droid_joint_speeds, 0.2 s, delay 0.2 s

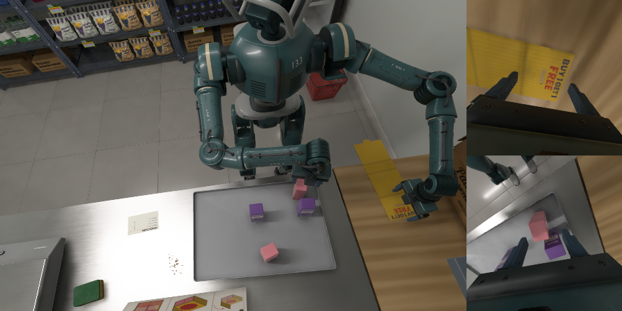R joints 80 4 -75 86 79 -102 -84, 431 56 158, 0 1 -100, 29 96 1, 68. L joints 84 55 -102 70 93 -74 -70, 520 411 32, -3 0 -100, 100 8 -3, 101. Torso joints 487. Base. Camera 726 -144 977, -47 -4 -88, 10 99 -10

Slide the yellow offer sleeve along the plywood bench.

[0.00, -0.01, 0.00, -0.04, 0.00, 0.00, -0.02, 0.38, -0.09, -0.04, 0.00, -0.08, 0.00, 0.08, -0.04, 0.08, 0.000, 0.000, 0.000, 0.00]
